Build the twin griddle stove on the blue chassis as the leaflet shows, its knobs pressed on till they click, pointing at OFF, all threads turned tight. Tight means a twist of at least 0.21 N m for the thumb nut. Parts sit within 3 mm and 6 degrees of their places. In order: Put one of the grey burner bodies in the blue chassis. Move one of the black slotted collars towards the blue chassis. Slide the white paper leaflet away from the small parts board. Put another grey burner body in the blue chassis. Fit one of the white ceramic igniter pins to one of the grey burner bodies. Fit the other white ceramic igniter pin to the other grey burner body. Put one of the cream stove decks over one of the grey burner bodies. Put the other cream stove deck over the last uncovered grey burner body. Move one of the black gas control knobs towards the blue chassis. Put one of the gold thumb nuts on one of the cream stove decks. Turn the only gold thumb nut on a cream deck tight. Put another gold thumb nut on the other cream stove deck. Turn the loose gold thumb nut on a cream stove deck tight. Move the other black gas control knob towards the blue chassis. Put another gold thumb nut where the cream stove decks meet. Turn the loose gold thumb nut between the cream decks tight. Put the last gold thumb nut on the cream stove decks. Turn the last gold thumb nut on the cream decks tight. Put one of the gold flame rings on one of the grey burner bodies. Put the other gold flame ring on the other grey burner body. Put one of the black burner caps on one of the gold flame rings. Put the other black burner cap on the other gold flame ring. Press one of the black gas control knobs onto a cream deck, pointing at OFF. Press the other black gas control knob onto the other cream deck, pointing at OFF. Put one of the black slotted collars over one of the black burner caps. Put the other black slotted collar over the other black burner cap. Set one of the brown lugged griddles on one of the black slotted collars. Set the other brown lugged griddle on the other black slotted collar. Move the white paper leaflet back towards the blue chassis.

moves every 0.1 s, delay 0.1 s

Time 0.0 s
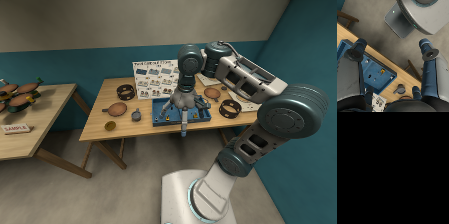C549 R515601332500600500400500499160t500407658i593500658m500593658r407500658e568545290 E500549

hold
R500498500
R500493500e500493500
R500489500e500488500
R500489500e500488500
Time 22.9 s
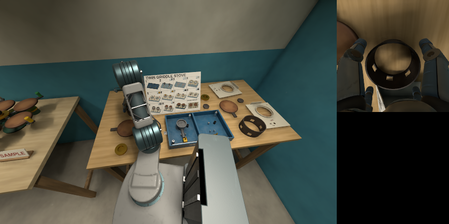C549 R433655408500600499560501580160t500407658i593500657m500594657r406500657e460558350 E417549

hold
hold
R500506500t500512500i487500500m500488500r512500500
R501512500
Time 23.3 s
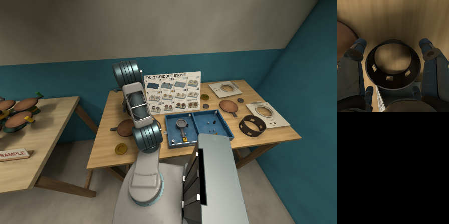C549 R433656408500600500560500580160t500410658i591500658m500592658r408500658e460558350 E417549

R501513500t500511500i488500500m500488500r511500500
R501509500t500510500i489500500m500489500r511500500
Rt500502500i497500501m500497501r503500501
R500501500t500507501i488500502m500489502r511500502
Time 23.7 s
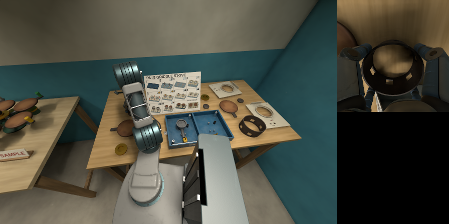C549 R433659408500600500560500580138t500422658i578500658m500579658r421500658e459559351 E417549

Rt500513501i478500502m500479502r521500502
Rt500518502i472500502m500472502r527500502
Ri472500501
hold
Ri473500501
R500494498
R501481495
R503472482501500500500
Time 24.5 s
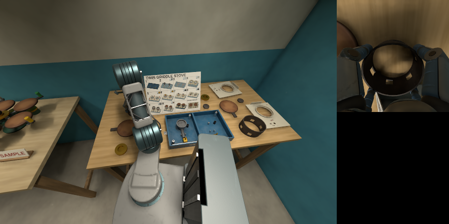C549 R433658407500600500560500580135t500423658i577500658m500577658r423500658e460559350 E417549

R506471462
R515479447
R526488442
R539497446e537485455
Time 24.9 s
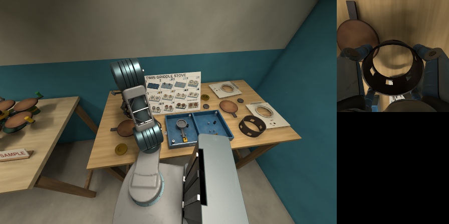C549 R438648391500600501560499580135t500423658i577500658m500577658r423500658e466550337 E417549

R550502455
R555506464
R552510471
R540515478
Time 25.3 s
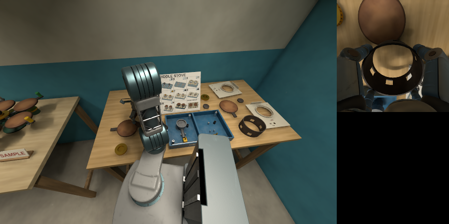C549 R460650372499600501560499580135t500423658i577500658m500577658r423500658e484545316 E417549

R525518487
R511516494
R504508498
hold
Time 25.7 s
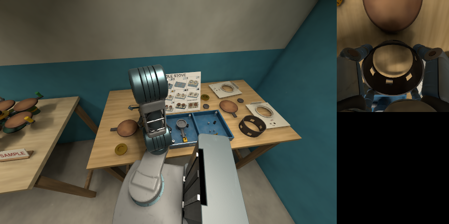C549 R467656368500600500560500580135t500423658i577500658m500577658r423500658e486545316 E417549

hold
R499499500
hold
hold
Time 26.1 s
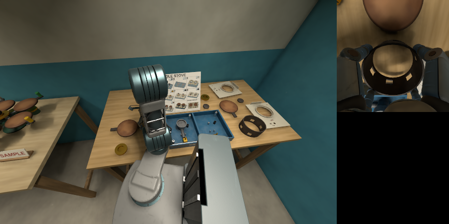C549 R467656368500600500560500580135t500423658i577500658m500577658r423500658e486545316 E417549

R500500500
R500501500499500500500
R500502499
R500503499
R500504499
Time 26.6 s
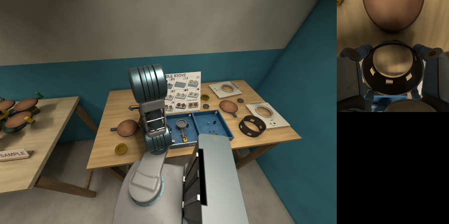C549 R467657368500600500560500580135t500423658i577500658m500577658r423500658e485545317 E417549

R500505500
R500505501
R500505500
R500503500
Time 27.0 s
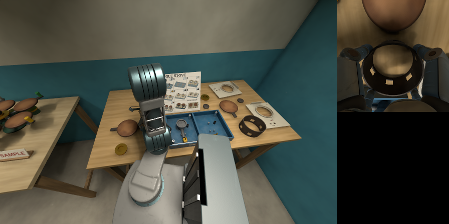C549 R467659368500600499560500580135t500423658i577500658m500577658r423500658e485545319 E417549

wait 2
Rt500508501i487500501m500487501r513500501
Rt500500499i501500500m500500501r500500499
R500501500t500498500i502500500m500502500r498500500
R500499500t500496500i504500500m500504500r496500500
R500495499t500492501i507500500m500507500r492500501
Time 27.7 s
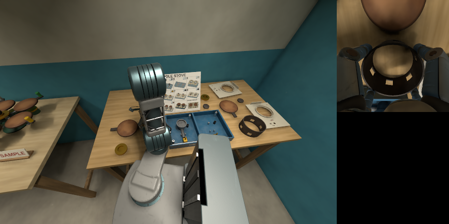C549 R467660368500600500560500580140t500421657i579500658m500580658r420500658e485545319 E417549

R500490499t500493500i507500500m500508500r493500500
R500483500m500505500r496500500
R500479500
R500485500
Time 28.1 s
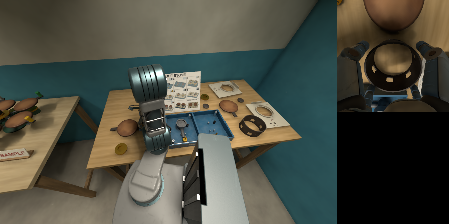C549 R467656368500600500560500580154t500414658i586500658m500587658r414500658e486545315 E417549

Rm500500499
hold
hold
hold
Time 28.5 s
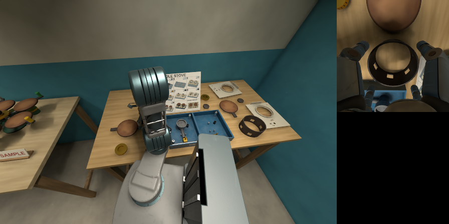C549 R467652368500600500560500580154t500414658i587500658m500587658r414500658e487545313 E417549

R500487501t500512500i489500500m500489500r510500499e506500494
R502474504501500500500m500488500
R507460510502500500500t500511500i490500500m500488500r510500500
R511453518502500500500t500511500i490500500m500489500r511500500
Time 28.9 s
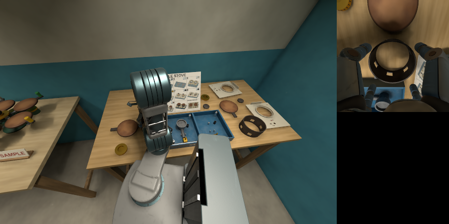C549 R468645369500600501560500580134t500424658i577500658m500577658r422500658e489545308 E417549

R517452529502500500500t500511500i490500500m500488500r512500500
R523455537503500500500t500511500i490500500m500488500r511500500
R526462544504500499500t500511500i490500500m500489500r511500500
R529468548505500499500t500511500i490500500m500488500r511500500
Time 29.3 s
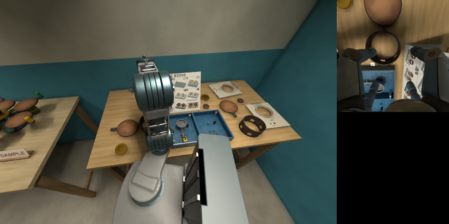C549 R474627380499600504560497580111t500436658i568500658m500566658r433500658e490545309 E417549

R530472551506500499500t500511500i490500500m500488500r511500500
R532474552507500499500t500512500i489500500m500488500r511500500e505504533
R532475552507500498500t500512500i489500500m500488500r512500500e506506536
R532476553506500498500t500506500i488500500m500488500r512500500
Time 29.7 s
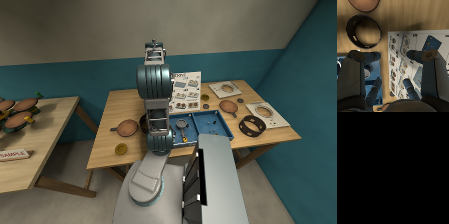C549 R488613403500599513559489580080t500452658i554500658m500550658r447500658e491546325 E417549

R531476553505500498500t500506500i488500500m500494500r506500500
R530478552505500498500i494500499m500495499r506500499
R527482545t500502499r502500499
R522487538503500499500t500504498i494500498m500492498r508500498
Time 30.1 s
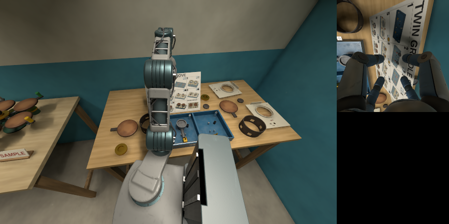C549 R500603425502598519559483579064t500459658i543500658m500542657r456500658e493554344 E417549

R517495530t500500499i497500500m500499500r503500500e491522537
R513504522t500499500e493518524
R507508514501500499500r499500501e497510511
Re499503502
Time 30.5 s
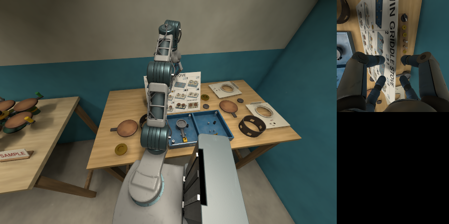C549 R507602436503598520559482579061t500460657i540500657m500539657r460500657e492562356 E417549

R501501501
hold
hold
R501508499t500504501i495500500m500496501r505500500
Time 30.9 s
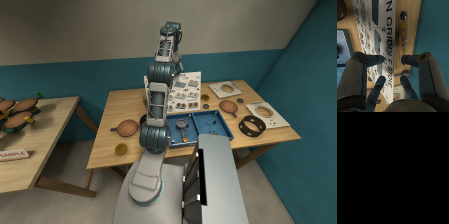C549 R507602437503598521559481579062t500459657i540500658m500540657r459500658e492562356 E417549

R501516499500501499500
R502519498t500504500i495500500m500495500r505500500
R499518500t500506500i495500500m500494500r505500500e504497494
R500513500t500506500i495500500m500494500r505500500e503498497
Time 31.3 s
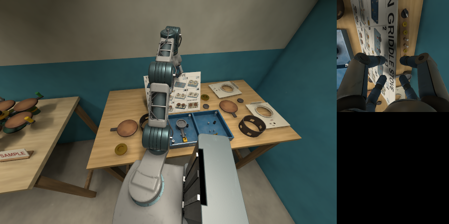C549 R508608436504598521559481578054t500463658i536500657m500536658r464500658e493560354 E417549

R500509500t500505500i495500500m500494500r505500500e502499499
Rt500505500i495500500m500494500r505500500e501499499
Rt500505500i495500500m500494500r505500500
Rt500505500i495500500m500494500r505500500
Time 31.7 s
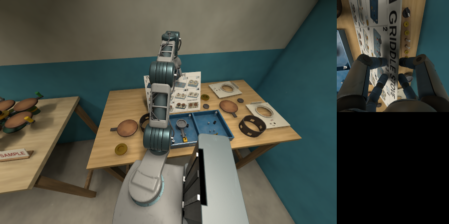C549 R508612436504598521559481578040t500470658i529500657m500529658r470500658e494559352 E417549

Rt500506500i495500500m500494500r505500500
Rt500506500i495500500m500494500r505500500
Rt500506500i495500500m500494500r505500500
Rt500501499i495500500m500499499r505500500
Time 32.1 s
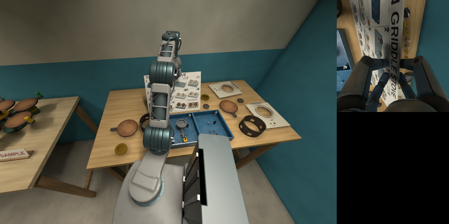C549 R508612436504598521559481578030t500475658i524500658m500524658r475500658e494559352 E417549

R500501500500500500500i499500500r505500500
Rr505500500
Rt500505499i495500498m500493498r504500498
Rt500509497i488500495m500486495r510500495
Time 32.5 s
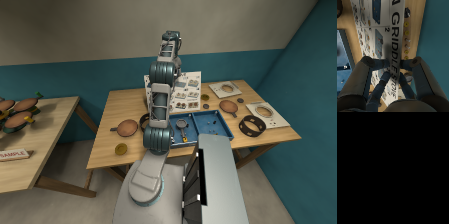C549 R508612436504598520559481578029t500476657i523500658m500524658r479500658e494559353 E417549

Rt500512495i482500491m500480491r516500491
Ri482500491m500480490
Rt500511495m500481491r515500492
Ri484500492
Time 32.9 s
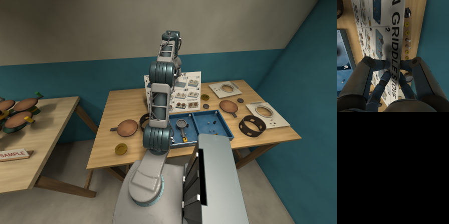C549 R508612436504598519559482578024t500478657i520500657m500522658r481500657e494560353 E417549

hold
hold
R501496494500500501500
R503491485497500501500
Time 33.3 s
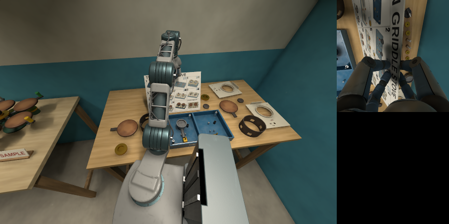C549 R508611436504598519559483579024t500479656i520500657m500521658r482500656e494560353 E417549

R504488477496500501500
R505487474494500501500e495490490
R505487471493500502500i489500495m500488494e489492492
R505486466492500502500t500504498i491500496m500491495e492492490
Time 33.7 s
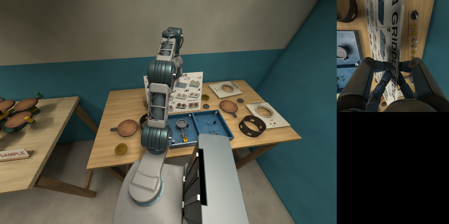C549 R510607426502599510560491580010t500485654i514500654m500514655r485500655e491557350 E417549

R505484462492500502500
R505477471496500501500
R502473485502500499500m499493497
R499475495505500498500i494499497m499493497r509499496
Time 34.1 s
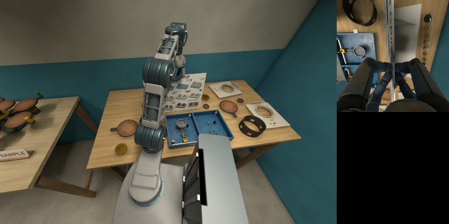C549 R511600413500600503559498580008t500486654i512500654m500512654r487500654e490553344 E417549

R496479497506500498500i494499497m499493497r509499496
R491485498504499499500i494499497m499493496r509499495
R485491498502498500500i494499497m499493496r509499495
R477496498499497501500i494499497m499493496r508499495
